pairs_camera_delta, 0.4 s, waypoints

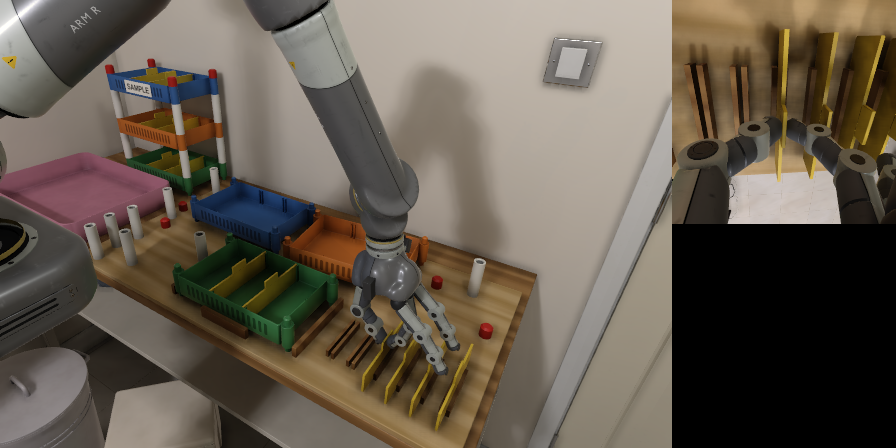R 91 197 755, 7 89 44, 85 18 -50, 0, tips 0 -13 176, 30 109 168, 0 10 178, -30 109 168. Camera 1422, 3 -87 -50

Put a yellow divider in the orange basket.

position x=+0 y=-18 z=-10 rotation rx=+0.2 ry=-0.2 rz=+0.4 grip=+1 thumb thumb_x=+0 thumb_y=+5 thumb_z=-2 index index_x=+0 index_y=-12 index_z=+7 middle middle_x=+0 middle_y=-8 middle_z=-4 ring ring_x=+0 ring_y=-14 ring_z=+7
